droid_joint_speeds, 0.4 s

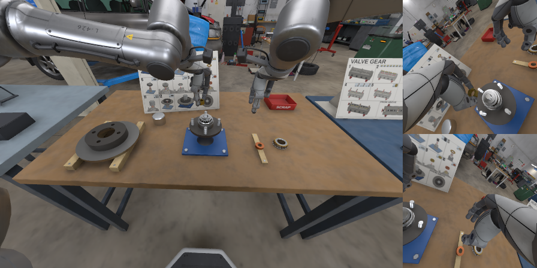R joints 126 69 -100 114 -92 75 -95, 548 -163 184, 1 3 -100, 97 -25 0, 42, tips 14 22 134, 26 80 135, 7 80 135, -11 43 71. L joints 110 57 -82 125 79 -66 74, 570 18 187, 0 0 -100, -91 42 0, 10, tips 15 -31 134, 19 -65 135, 7 -48 68, -12 -47 60. Torso joints 529. Base. Camera 137 1 414, 74 3 -67, 3 -100 0

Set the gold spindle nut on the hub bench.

[0.04, -0.30, 0.02, -0.09, 0.05, 0.01, 0.22, 0.59, 0.000, 0.000, 0.000, 0.000, 0.000, 0.000, 0.000, 0.000, 0.000, 0.000, 0.000, 0.000, -0.28, 0.17, -0.06, -0.37, -0.02, 0.23, -0.60, 1.00, 0.000, 0.000, 0.000, 0.000, 0.000, 0.000, 0.000, 0.000, 0.000, 0.000, 0.000, 0.000, 0.002, 0.000, 0.000, 0.000]
